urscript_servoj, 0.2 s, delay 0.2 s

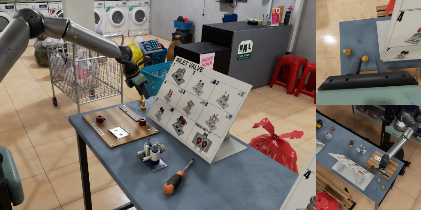R joints 48 53 -47 82 51 37 161, 181 -687 80, 0 -45 -89, -100 1 0, 42. Torso joints 514. Base. Camera -825 -73 582, 74 -51 -43, -56 -83 3
servoj([0.8391, 0.9206, -0.8282, 1.4340, 0.8828, 0.6528, 2.8130])
rq_move(158)
set_torso([0.514])
set_base([0.000, 0.000, 0.0000])

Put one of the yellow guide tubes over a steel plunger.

servoj([0.8435, 0.9711, -0.8121, 1.3865, 0.8980, 0.6425, 2.8365])
